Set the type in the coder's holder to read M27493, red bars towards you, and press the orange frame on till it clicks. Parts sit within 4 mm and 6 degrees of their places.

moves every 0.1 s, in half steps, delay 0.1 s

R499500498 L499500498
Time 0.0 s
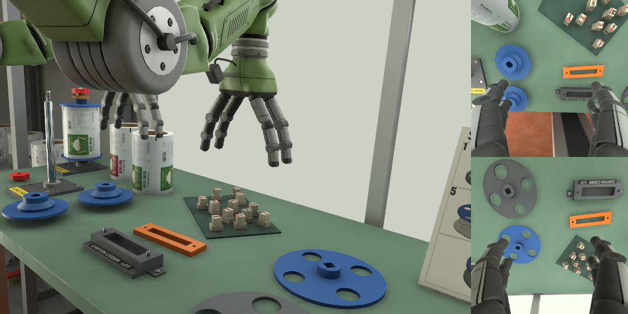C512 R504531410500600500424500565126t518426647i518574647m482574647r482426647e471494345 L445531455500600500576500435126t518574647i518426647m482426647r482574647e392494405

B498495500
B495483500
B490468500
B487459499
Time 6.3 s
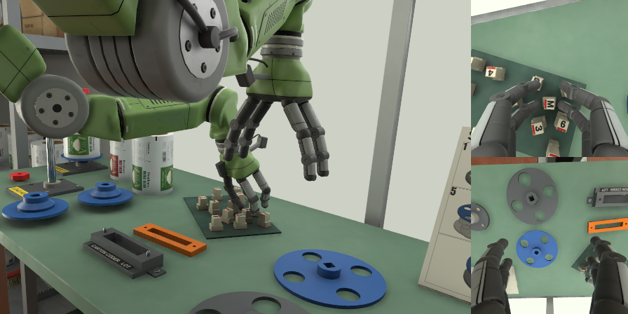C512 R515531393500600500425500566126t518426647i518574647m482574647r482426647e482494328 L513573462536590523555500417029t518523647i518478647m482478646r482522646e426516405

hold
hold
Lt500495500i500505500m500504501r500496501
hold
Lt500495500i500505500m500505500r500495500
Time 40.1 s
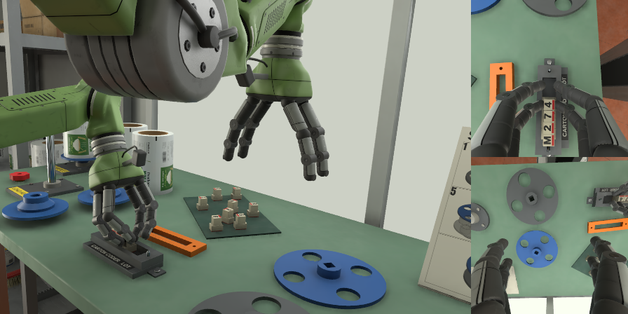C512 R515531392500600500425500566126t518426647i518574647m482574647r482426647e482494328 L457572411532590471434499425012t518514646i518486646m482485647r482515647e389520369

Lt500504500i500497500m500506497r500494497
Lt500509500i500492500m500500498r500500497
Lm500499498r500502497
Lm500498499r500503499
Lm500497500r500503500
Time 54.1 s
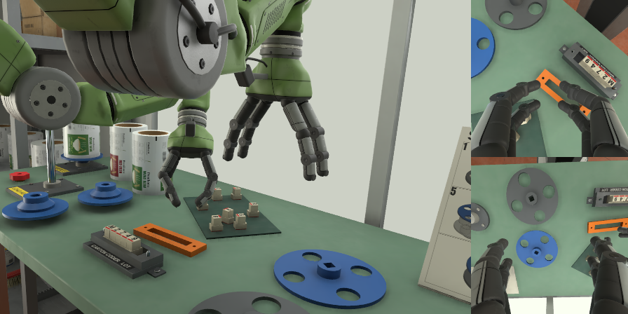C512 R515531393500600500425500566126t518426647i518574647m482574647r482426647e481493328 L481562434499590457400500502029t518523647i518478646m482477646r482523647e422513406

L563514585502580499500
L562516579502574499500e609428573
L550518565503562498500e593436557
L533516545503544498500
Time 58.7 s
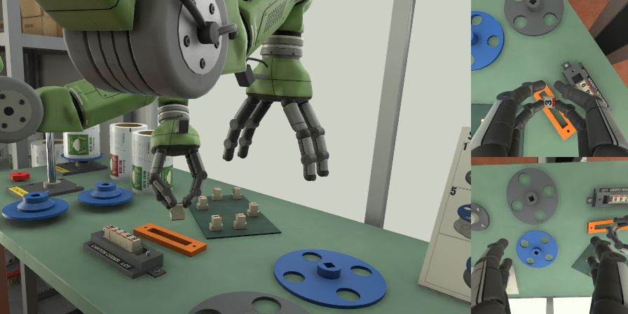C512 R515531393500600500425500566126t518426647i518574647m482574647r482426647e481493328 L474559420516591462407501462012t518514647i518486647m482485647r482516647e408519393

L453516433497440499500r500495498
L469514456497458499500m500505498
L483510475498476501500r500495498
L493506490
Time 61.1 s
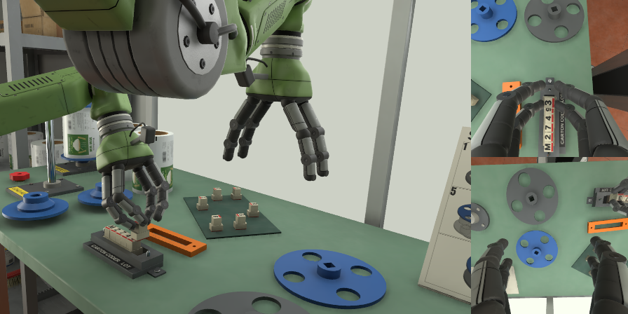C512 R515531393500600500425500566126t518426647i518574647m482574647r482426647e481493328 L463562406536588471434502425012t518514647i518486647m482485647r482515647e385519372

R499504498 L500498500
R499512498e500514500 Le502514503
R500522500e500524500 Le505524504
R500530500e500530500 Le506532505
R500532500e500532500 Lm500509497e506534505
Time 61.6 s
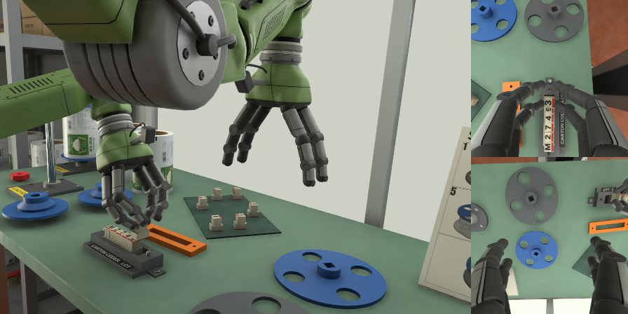C512 R515534392500600500425500566126t518426647i518574647m482574647r482426647e481496328 L463562406536588471434502425012t518514647i518486647m482485647r482515647e386521372

R499536498e500536500 Le507536507
R499534498e500536500 Le507534507
R499532498e500534500 Le508532509
R500528500e499530503 Le508530509
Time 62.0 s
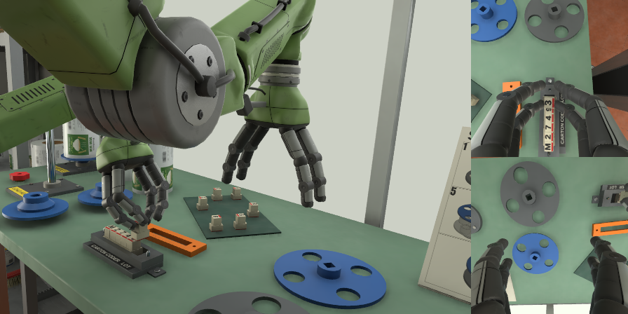C512 R515541392500600500425500566126t518426647i518574647m482574647r482426647e481504328 L463561406536588471434502425012t518514647i518486647m482485647r482515647e387528373

R500522500e499522503 Lm500509496r500490496e507524507
R499512498e500512500 L500502500e505514504
hold
L499500498
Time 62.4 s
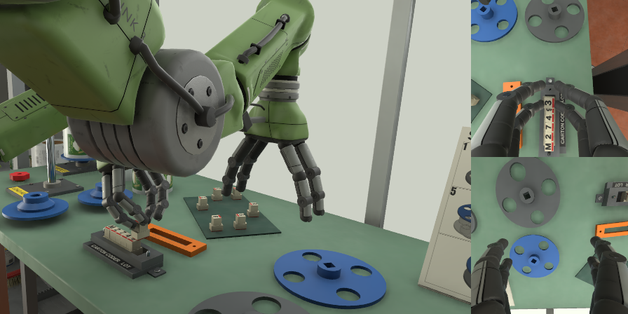C512 R515546393500600500425500566126t518426647i518574647m482574647r482426647e481508328 L463562406536588471434502425012t518514647i518486647m482485647r482515647e388533374

Lm500510497
hold
hold
Lr500490497
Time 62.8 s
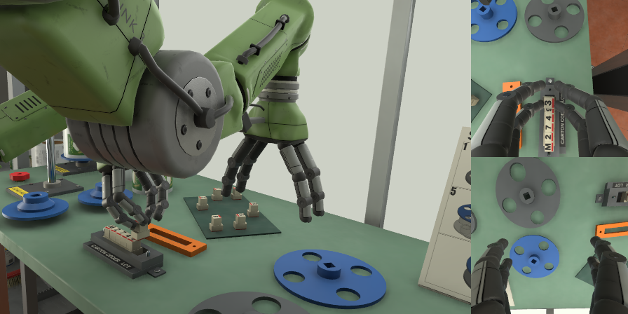C512 R515546392500600500425500566126t518426647i518574647m482574647r482426647e481508328 L463562406536588471434502425012t518514647i518486647m482485647r482515646e388533374

L499502498
L499506498500498500500
L499510498m500511496
L499514498
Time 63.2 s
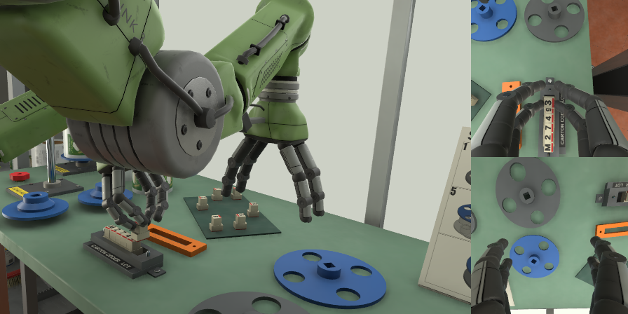C512 R515546392500600500425500566126t518426647i518574647m482574647r482426647e481508328 L463562406536588471435502424012t518514647i518486647m482485647r482515647e388533374

L499518498
L499518498
L500516500
L500516500
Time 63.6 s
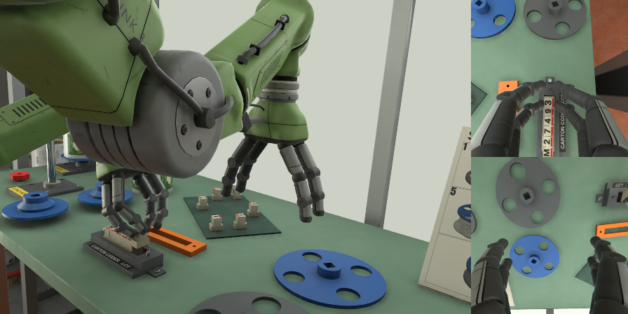C512 R515546392500600500425500566126t518426647i518574647m482574647r482426647e481508328 L463566406537588471435502424012t518514647i518486647m482485647r482515647e387533373

L500516500r500489496
L499516498
L499512498
L497510499m500512496
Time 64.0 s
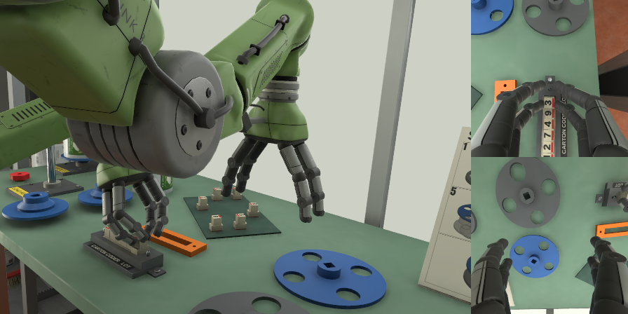C512 R515546392500600500425500566126t518426647i518574647m482574647r482426647e481508328 L463570406537588471435502424012t518514647i518486647m482485647r482515647e386533372

L498508501
L500506500
L500504500
L499502498
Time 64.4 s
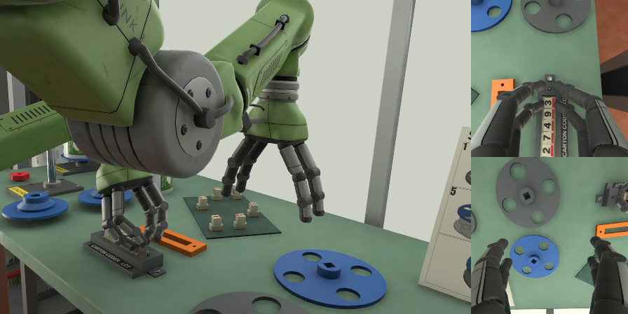C512 R515546392500600500425500566126t518426647i518574647m482574647r482426647e481508328 L463571406537588471435502424012t518514647i518486647m482485647r482515647e386533372

Lm500512495r500489495
hold
hold
Lt500505500i500495500m500507496r500494496
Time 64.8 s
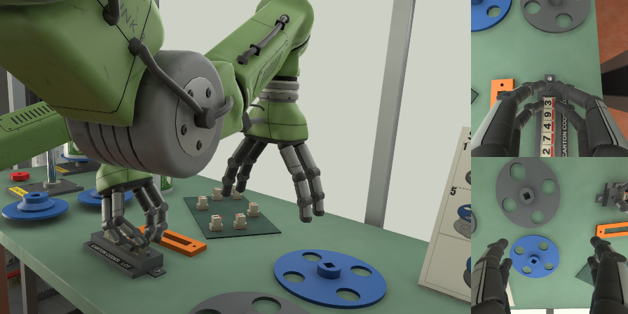C512 R515546392500600500425500566126t518426647i518574647m482574647r482426647e481508328 L463571406537588471435502424012t518514647i518486647m482485647r482515646e386533372

Lt500511500i500489500m500500497r500501497
Lt500515500i500485500m500492497r500508498
Lt500517500i500482500m500483499r500517499
Lt500512500i500486500m500480500r500519501
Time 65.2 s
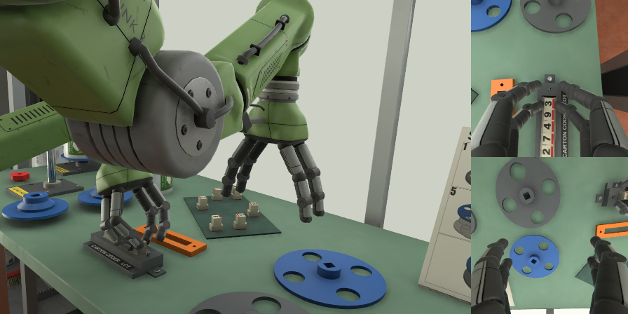C512 R515546392500600500425500566126t518426647i518574647m482574647r482426647e481508328 L463572406537588471435502424032t518525647i518477647m482484644r482517644e386533372

Lt500507500m500485502r500515502
hold
hold
L500498500m500499501
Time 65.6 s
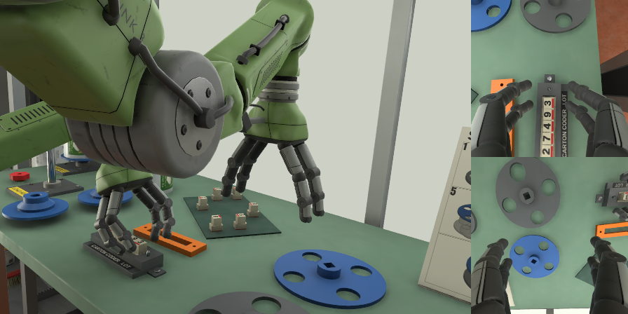C512 R515546392500600500425500566126t518426647i518574647m482574647r482426647e481508328 L463571406537588471435502424057t518537647i518464647m482464646r482536646e386533372

Lm500499501
L500492500
L499486498
L501480504502500503500
L505474518507498510500
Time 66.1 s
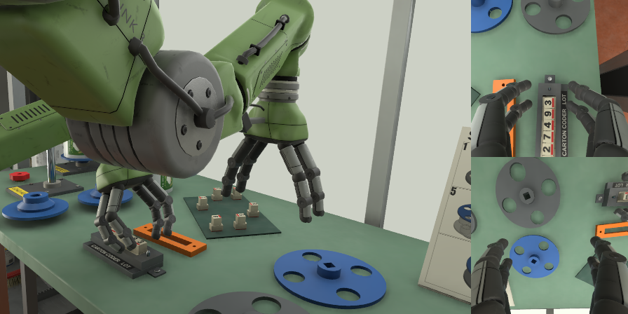C512 R515546392500600500425500566126t518426647i518574647m482574647r482426647e481508328 L463570406537588471435502424058t518537647i518463647m482463647r482537646e386533372

L513474540514496517500
L521480566522494528500
L527498581526492538500
L529526587527490540500
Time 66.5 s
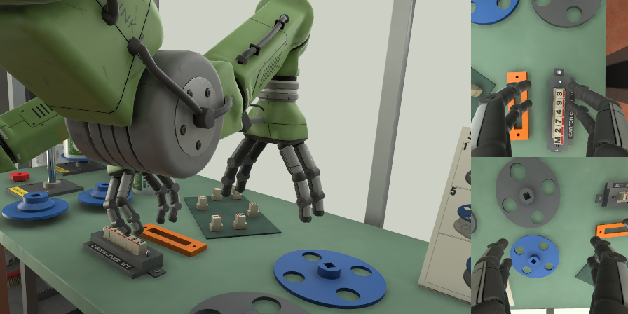C512 R514546392500600500425500566126t518426647i518574647m482574647r482426647e481508328 L466565417522596483437501422058t518537647i518463647m482463647r482537646e398535385

L522544575527492535500
L514542551520494525500
L506530530512496514500
L501514512
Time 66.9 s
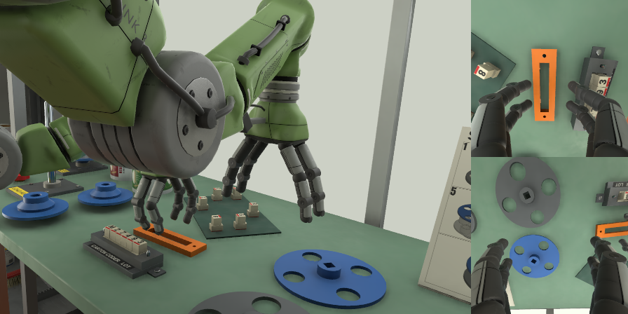C512 R515546393500600500425500566126t518426647i518574647m482574647r482426647e481508328 L469573430502600498441499419058t518537647i518463647m482463647r482537646e407535392

hold
hold
hold
L500510500
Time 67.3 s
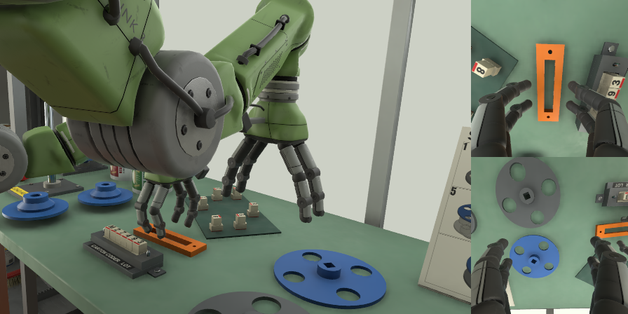C512 R515546392500600500425500566126t518426647i518574647m482574647r482426647e481508328 L470575432500600500442500419058t518537647i518463647m482463647r482537646e408535393

L500520500
L498522501
L498520501
L499518498
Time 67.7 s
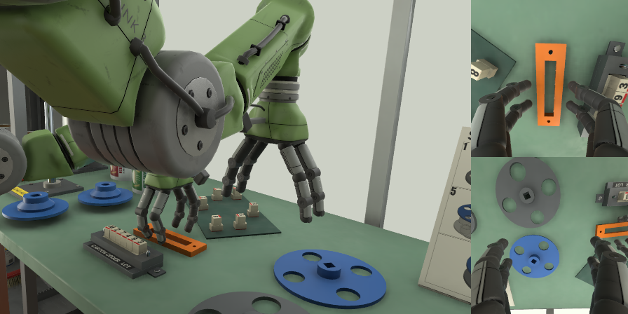C512 R515546393500600500425500566126t518426647i518574647m482574647r482426647e481508328 L470578432500600500442500419058t518537647i518463647m482463647r482537646e407536392

L498512497
L499506498
hold
hold
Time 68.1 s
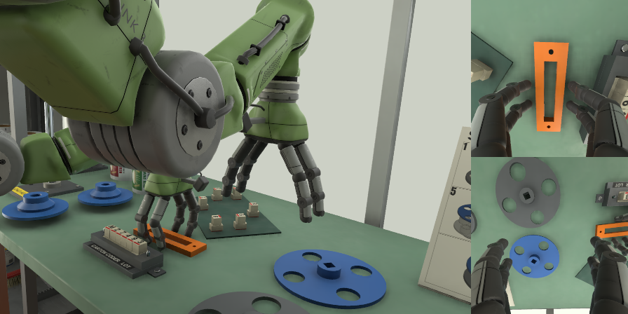C512 R515546392500600500425500566126t518426647i518574647m482574647r482426647e481508328 L470581432500600500442500419058t518537647i518463647m482463647r482537646e407537392

Lt500497500i500503500m500503500r500497500
Lt500491500i500508500m500508500r500492500
Lt500496499i500506499m500506499r500494499
Lt500481495i500527493m500528493r500473493
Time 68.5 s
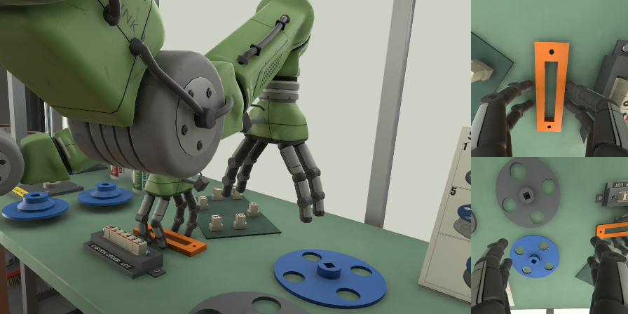C512 R515546393500600500425500566126t518426647i518574647m482574647r482426647e481508328 L470581432500600500442500419049t518532647i518467646m482467647r482533646e407537392

Lt500466486i500547478m500547478r500454479
L499498498t500459478i500554466m500554466r500446466
Lt500461480i500551469m500551469r500448469
Lt500464483i500549473m500549473r500452473
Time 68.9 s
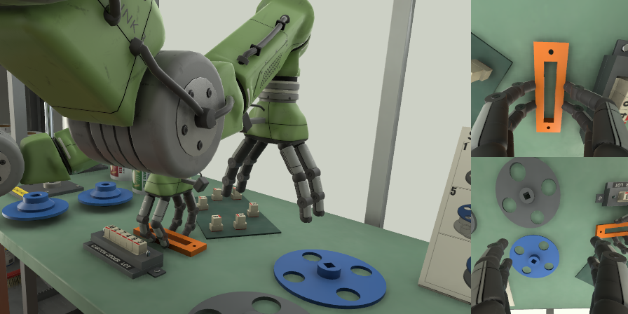C512 R515546393500600500425500566126t518426647i518574647m482574647r482426647e481509328 L470581432500600500442500419039t518527645i518473645m482473645r482527645e407537392

L499496498t500467485i500547475m500547475r500454476
L499488498t500468486i500545477m500545477r500456477
L499480498t500469487i500544478m500544478r500457479
L499468498i500543479m500543479r500458480
L499458498t500470488
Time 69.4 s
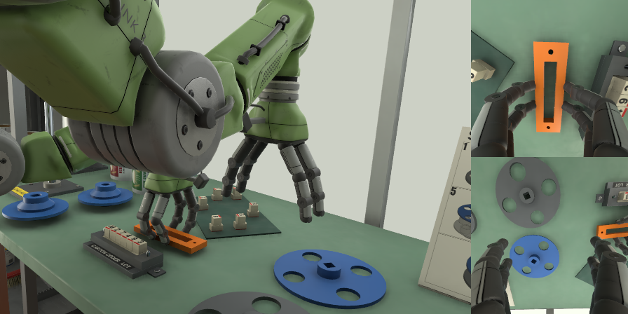C512 R515546393500600500425500566126t518426647i518574647m482574647r482426647e481508328 L470579432500600500442500419039t518527645i518472645m482472645r482527645e407537392

L499456498i500542480m500542480r500459480
L497460499
L493470493
L484478484500502500500
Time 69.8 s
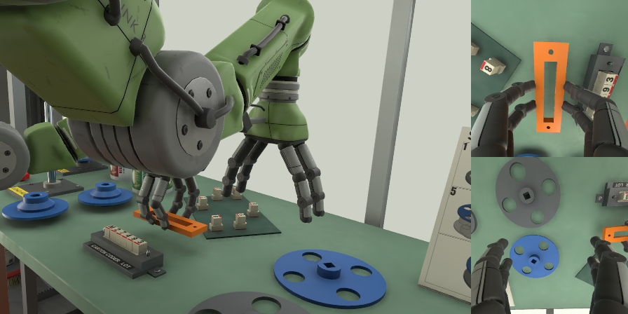C512 R515546393500600500425500566126t518426647i518574647m482574647r482426647e481508328 L470570432500600500442500419039t518528645i518472645m482472645r482527645e409534393

L472488473500504500500
L461496461501506502500
L453500452500506500500
L449504450500508500500
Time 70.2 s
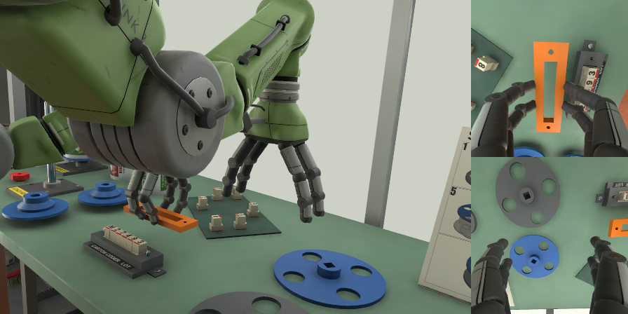C512 R515546393500600500425500566126t518426647i518574647m482574647r482426647e481508328 L465567427500600500440500420039t518527645i518472645m482472645r482527645e403532390

L453506452498508501500
L459508458498506501500
L470506470
L480504482500502500500
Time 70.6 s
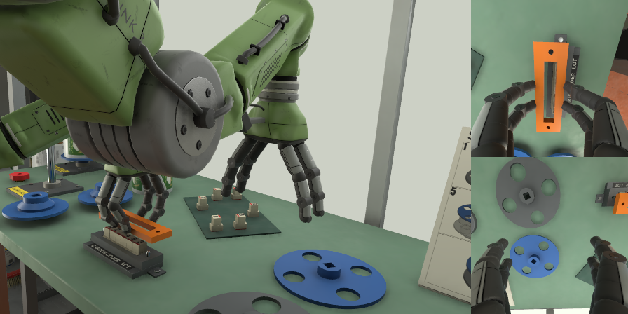C512 R515546392500600500425500566126t518426647i518574647m482574647r482426647e481508328 L454568416500600500435500424039t518528645i518472645m482472645r482527645e389532383

L492502491t500471488i500541480m500541480r500459481
hold
hold
L500500500
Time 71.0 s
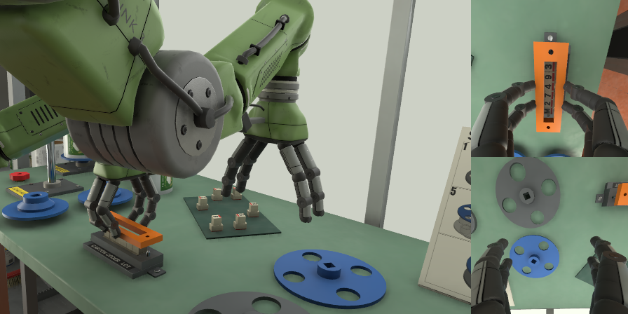C512 R515546392500600500425500566126t518426647i518574647m482574647r482426647e481508328 L452569415500600500435500424039t518528645i518472645m482472645r482527645e387532382

hold
L502502499
L503506498
L502508499
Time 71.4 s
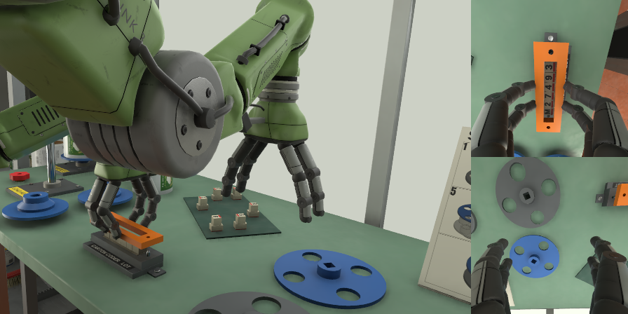C512 R515546392500600500425500566126t518426647i518574647m482574647r482426647e481508328 L453569415500600500435500424039t518528645i518472645m482472645r482527645e388533382

L500510500
L499510498e496498498
L501510497e497498499
L501512497e497500499
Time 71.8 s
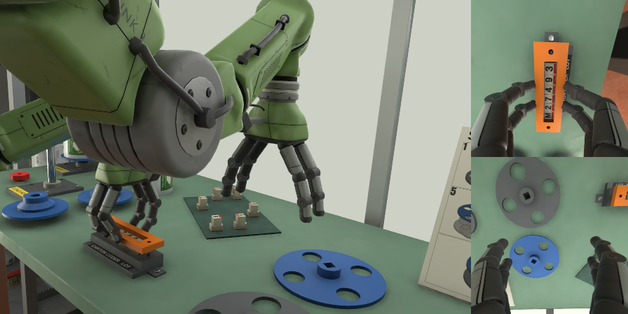C512 R515546393500600500425500566126t518426647i518574647m482574647r482426647e481508328 L453572415500600500435500424039t518528645i518472645m482472645r482527645e387533382

L500512500
L500510500
L499508498
hold
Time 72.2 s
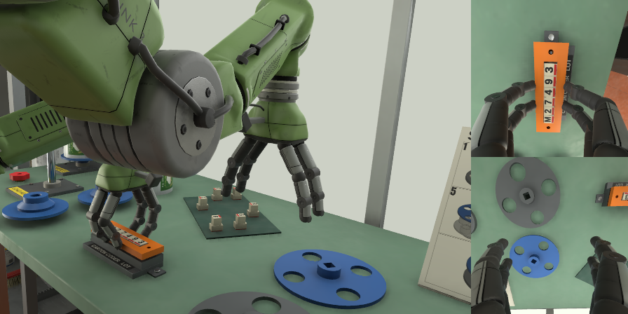C512 R514546393500600500425500566126t518426647i518574647m482574647r482426647e481508328 L453574415500600500435500424039t518528645i518472645m482472645r482527645e387533382

hold
hold
L501508497
L501516497
L499524498
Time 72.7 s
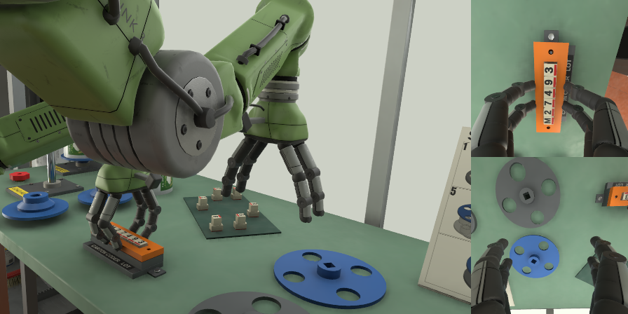C512 R515546392500600500425500566126t518426647i518574647m482574647r482426647e481508328 L453575415500600500435500424039t518528645i518473645m482472645r482528645e386533382

L499530498
L502536499
L502540499t500470488i500542480m500542480r500458481
L504500502500500500500t500469487i500543479m500543479r500457480
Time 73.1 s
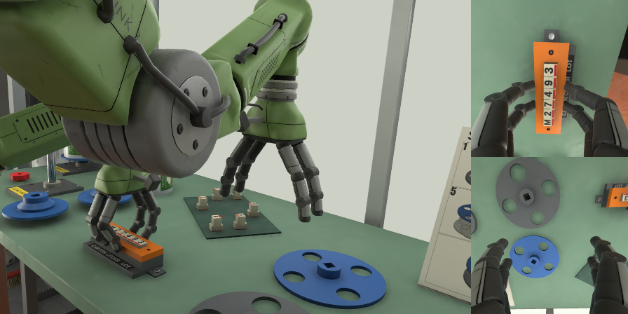C512 R514546392500600500424500566126t518426647i518574647m482574647r482426647e481508328 L453576415502600501435502424039t518528645i518473644m482473644r482528644e386534382

R505502504
L504504502
hold
hold
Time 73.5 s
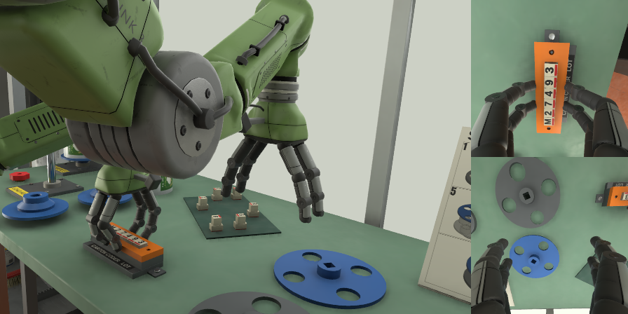C512 R514546392500600500425500566126t518426647i518574647m482574647r482426647e481509328 L453575415501600501435501424039t518528645i518473645m482473645r482528645e386534382

L503502501
L501500502
L500498500
Lt500466485i500546475m500546475r500454476
